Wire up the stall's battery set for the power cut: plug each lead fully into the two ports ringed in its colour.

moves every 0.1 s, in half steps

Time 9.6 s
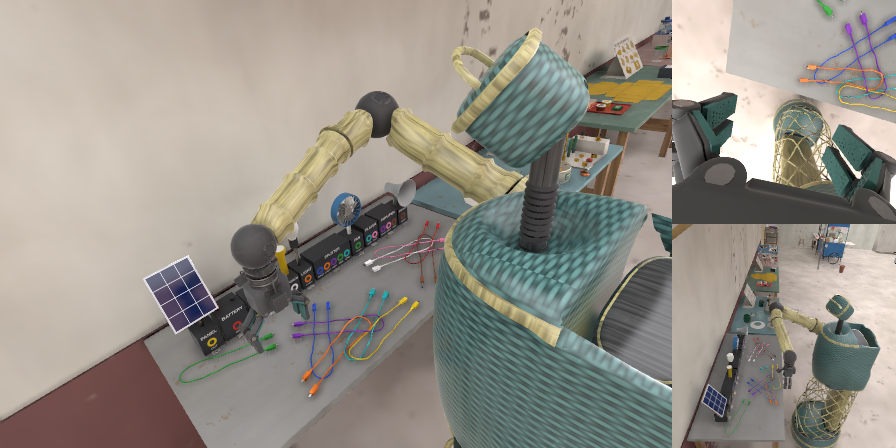C531 R444654402500600500576500565112e515570495

R500518500e500518500
R500530500e500532500
R500540500e500540500
R500550500e497544500
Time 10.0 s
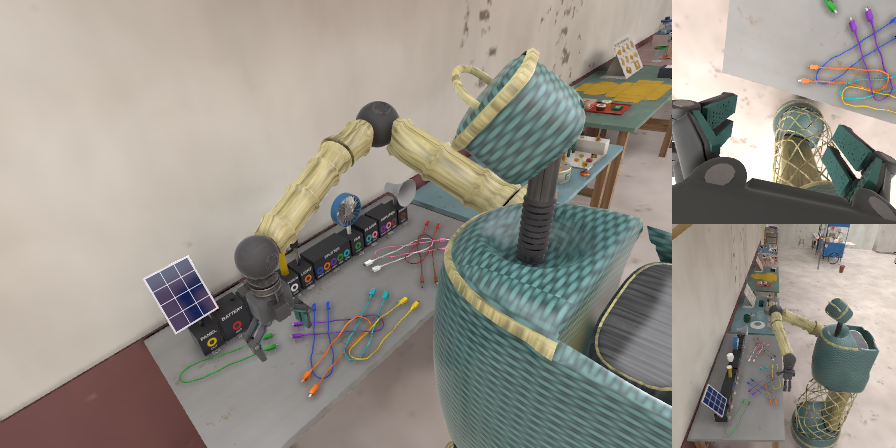C531 R444660402500600500576500565112e515576495

R500548500e497544500
R500542500e500542500
R500542500e500542500
R501540499e500540500
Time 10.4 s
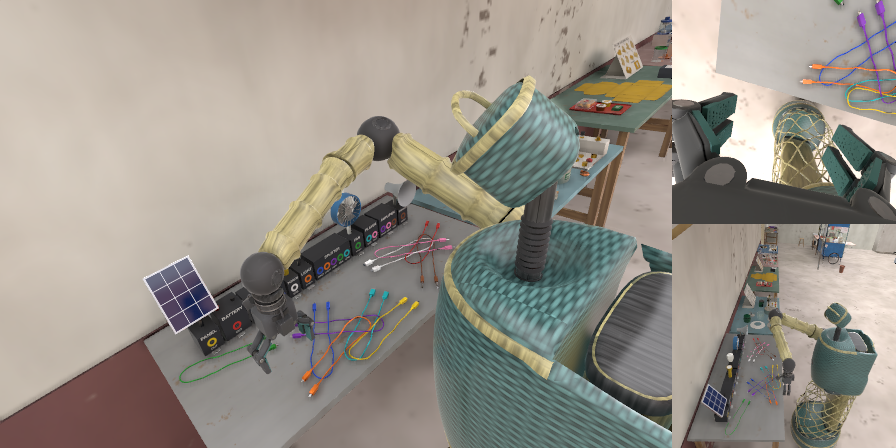C531 R444672402500600500576500565112e515586495

R501538499e500540500
R500538500e500540500
R500538500e500538500
R500540500e500538500
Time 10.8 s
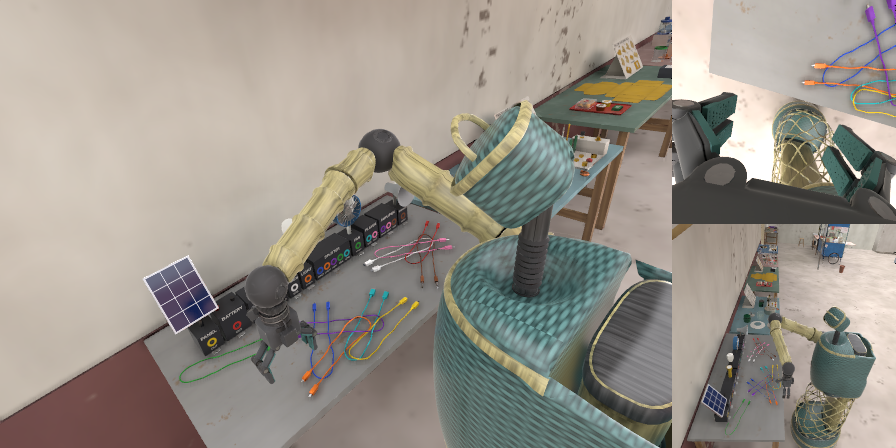C531 R444680402500600500576500565112e515594495

R500538500e500540500
R500538500e500540500
R500536500e500538500
R500536500e500538500
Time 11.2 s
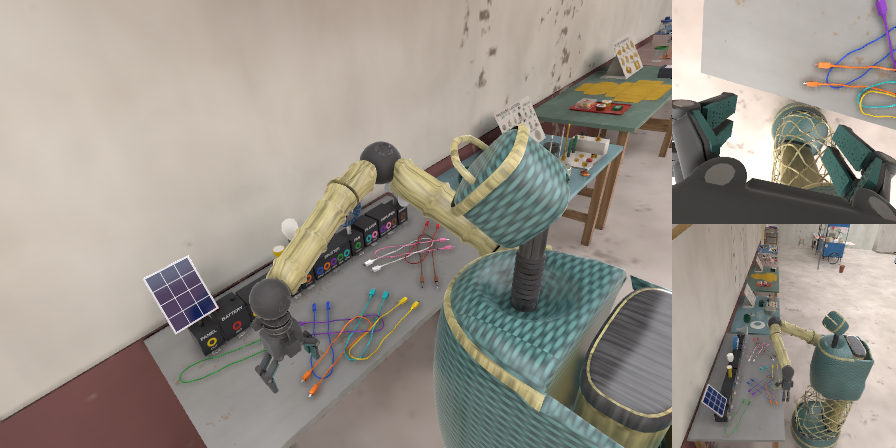C531 R444689402500600500576500565112e515603495

R499536499e501536499
R500528500e504536499
R501516499
hold
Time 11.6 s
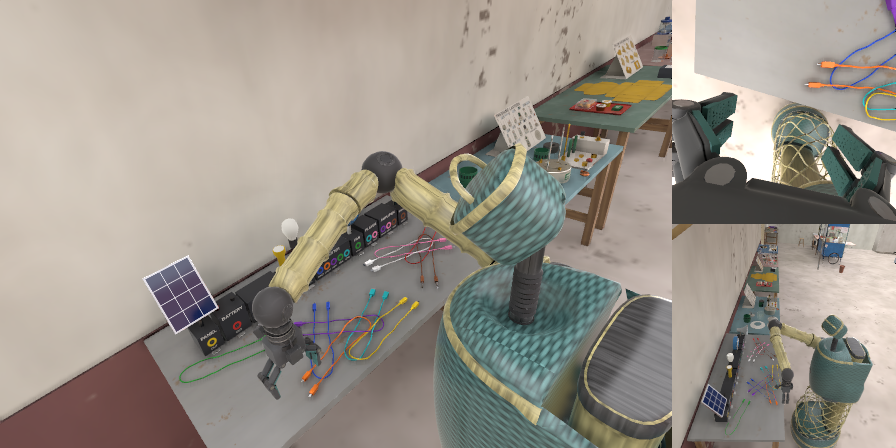C531 R444694402500600500576500565112e516610495

hold
R500502500
hold
hold
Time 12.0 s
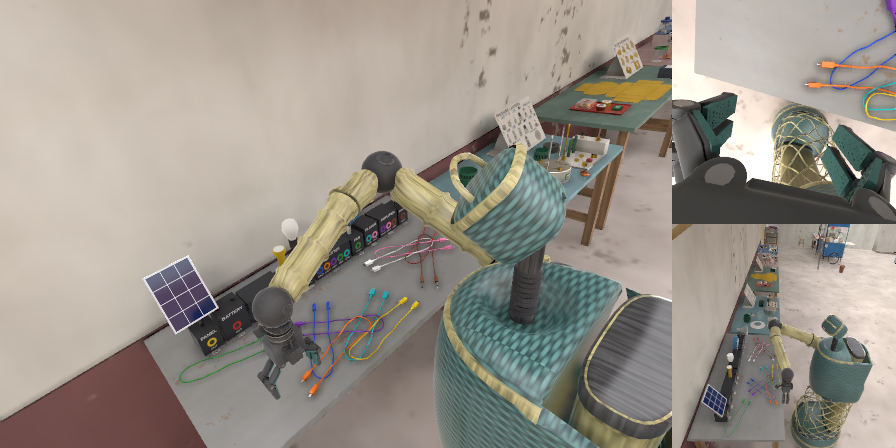C531 R444694402500600500576500565112e515610495

hold
R497500500500502503500
R493500504500504506500
R489500509500506508500
R483498511500510511500
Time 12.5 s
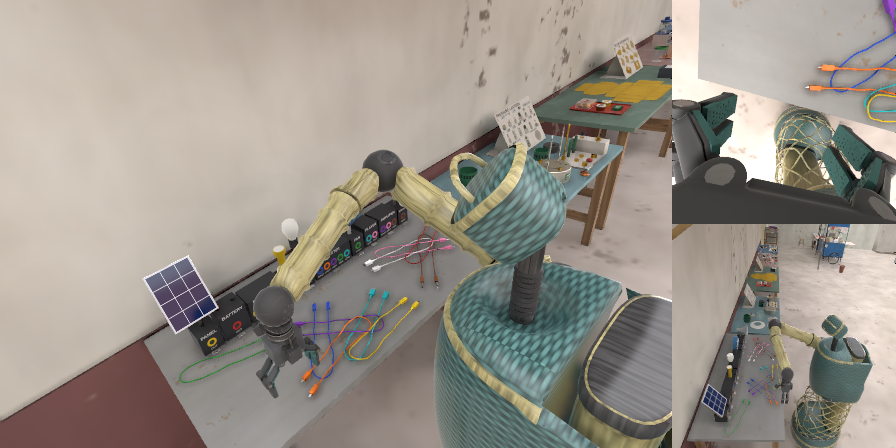C531 R442694403497600500578503563112e516609495

R479496516500512514500
R475494520499514518500
R470492521497516523500
R468488524497518525500
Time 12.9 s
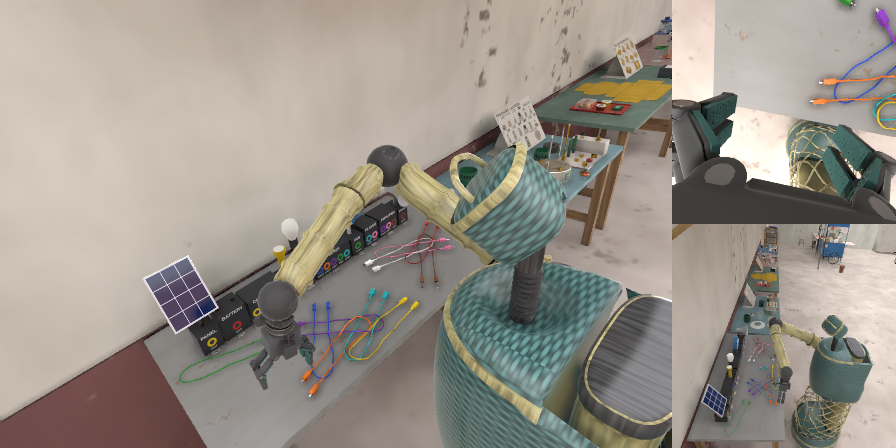C531 R437693407483599500583514554112e520607497

R465484527495518528500
R462476527493518533500
R463472528492518534500e538474513
R463468528489518534500e541470512
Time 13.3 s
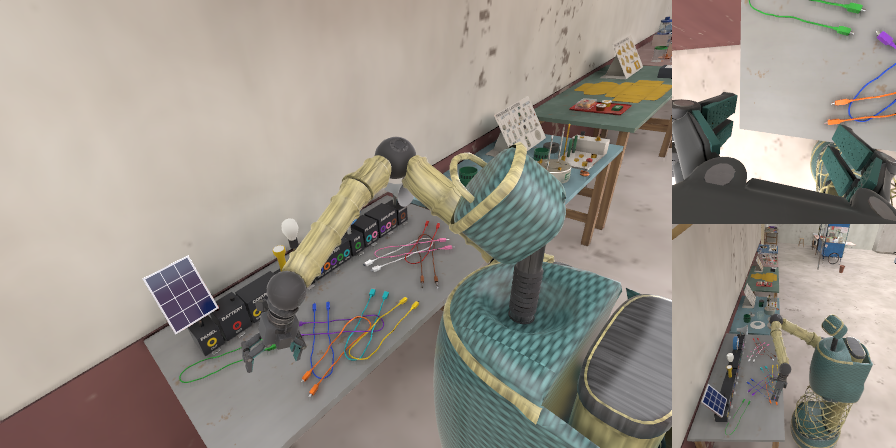C531 R429688413461592499584536540112e527602501

R466460526485516535500e544472515
R470454524483514537500e547474518
R476450521480512537500e551474517
R482444516476508535500e554474517
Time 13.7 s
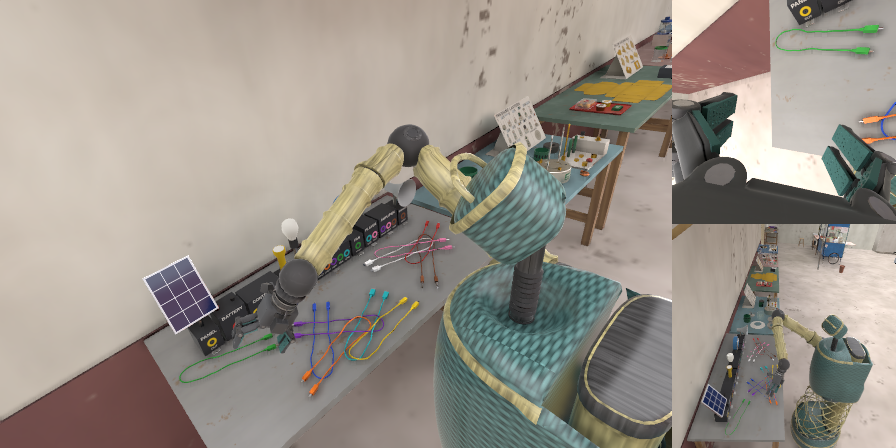C531 R422678419437578494574562525112e537596504

R490442510475502534500e557474517
R494440506475498531500e555474515
R497444500476492527500e550478512
R499448493479484527500e544482510
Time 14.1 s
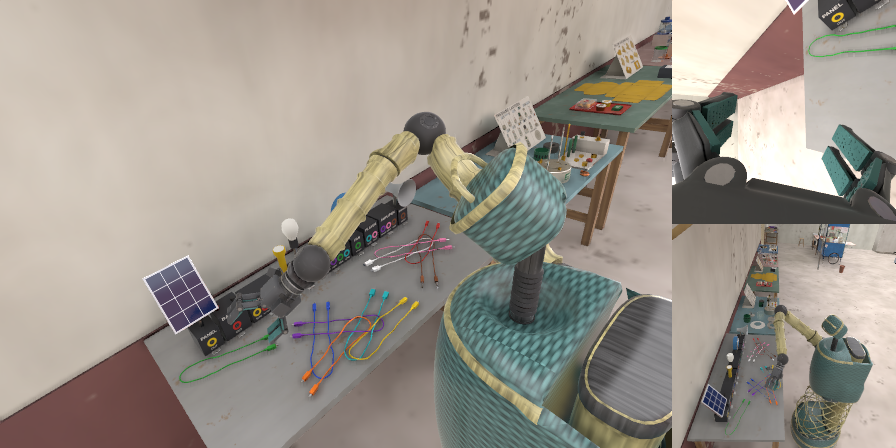C531 R420665420421558480557581511112e549591507

R501454490483480523500e538484507
R504462487487476518500e533486504
R510470487492474514500e528488503
R518480487494470509500e527488504
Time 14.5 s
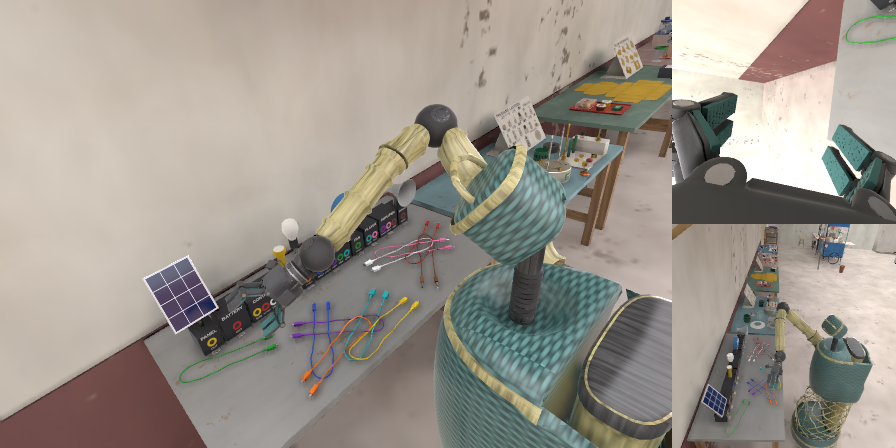C531 R421657417419543461543590511112e556587508

R528490491496470504500e525488503
R537498494499470499500
R544510498504470493500
R548518505507470490500e525488500
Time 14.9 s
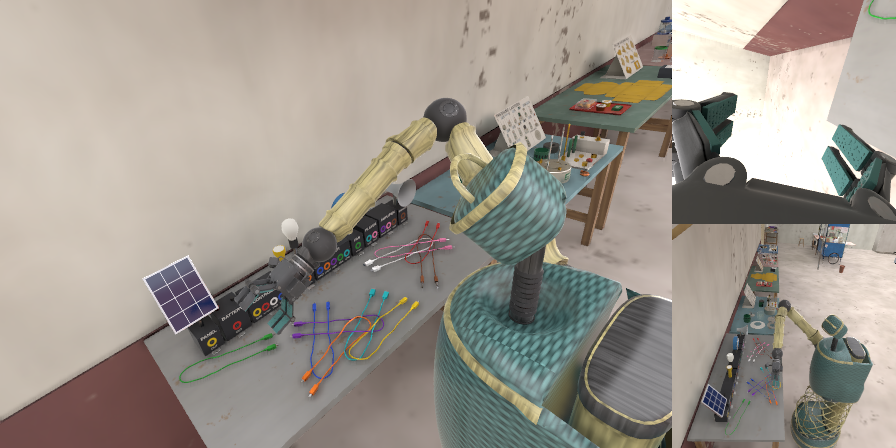C531 R429656416430544443540590520112e562583508

R552526515510472484500e527490501
R555536527514474480500e527488498
R558542532517478477500e524486496
R560544542521482476500e524486496
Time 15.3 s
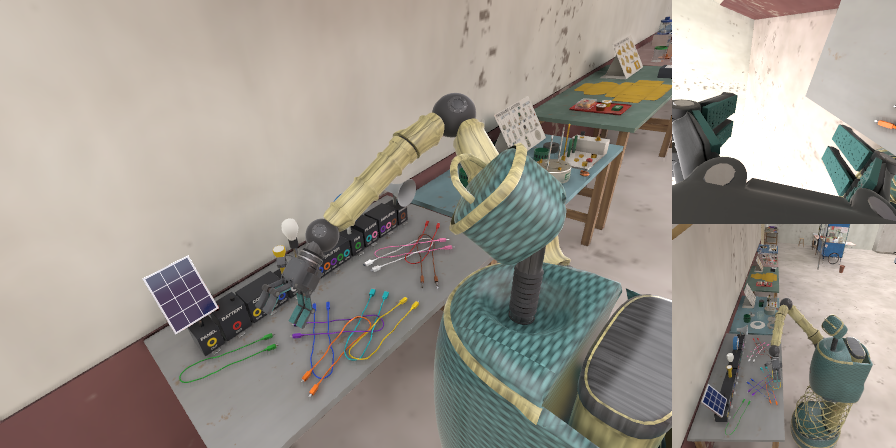C531 R441664421448557436545581536112e568581508

R560546553524486473500e524486496
R558546560527488473500e521488496
R556544566527492473500e520488494
R554540573530496473500e521486493
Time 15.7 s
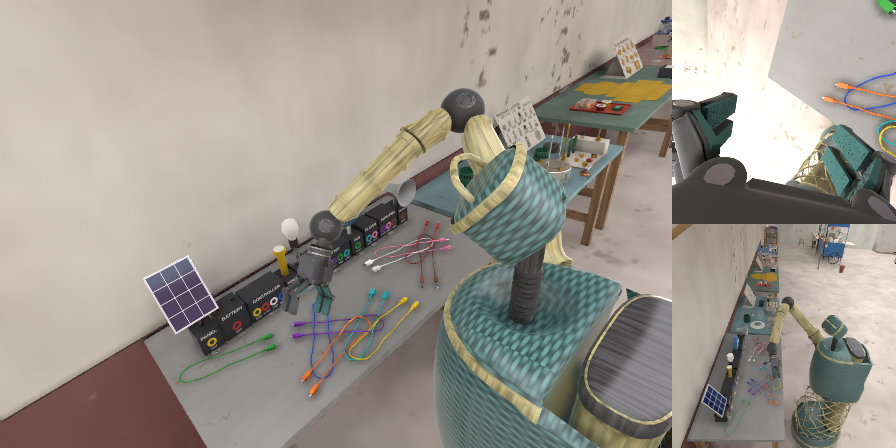C531 R453672432464574443554566552112e574579508

R553536577531498474500e518488493
R549532579531500474500e516488493
R544526578530504476500e514488491
R540520576530506479500e516490493
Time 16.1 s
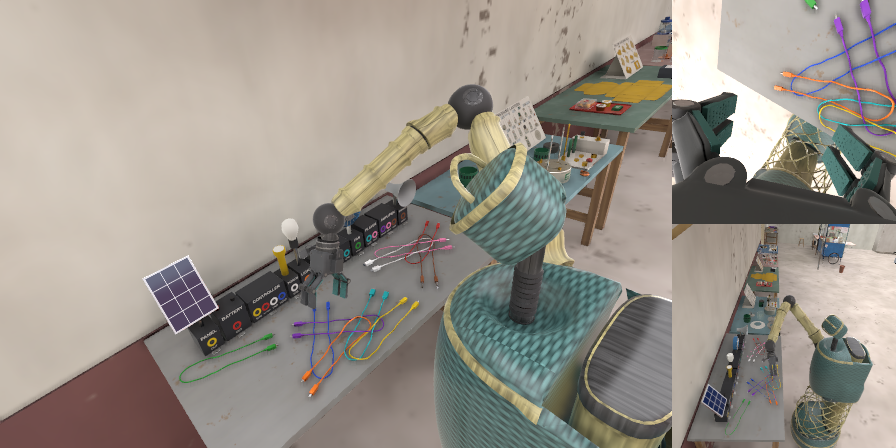C531 R465681452482592464566538565112e579578508

R539514575528506483500e514490494
R536510569527506484500e511490494
R530508563525506486500e508492494
R526504556524506487500e507494493
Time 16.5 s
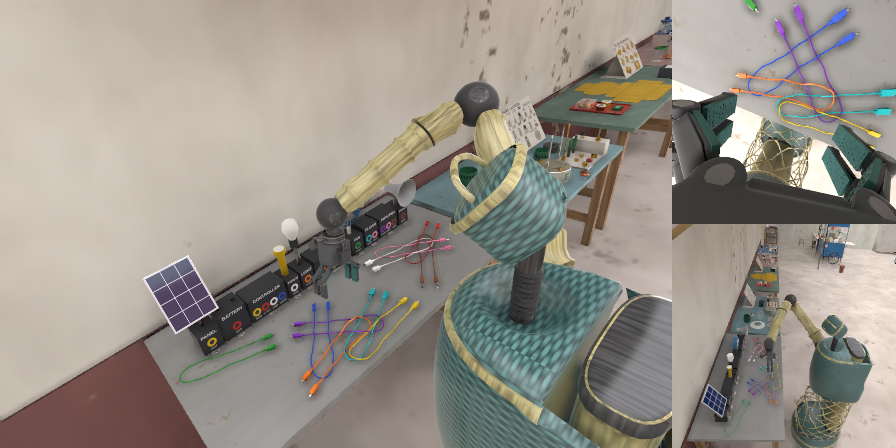C531 R473684468492598484572517567112e583576508

R521500549520506489500e506494494
R519500541517506491500e504494496
R514500534513504493500e504494496
R510500524510504496500e503496497
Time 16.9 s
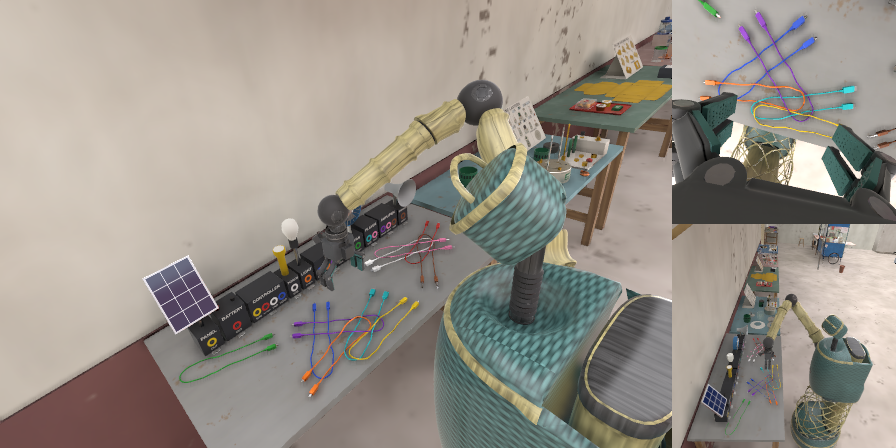C531 R478684478499600496576503565112e584576507

R507498516508502497500e501496499
R504498507e500498497
hold
hold
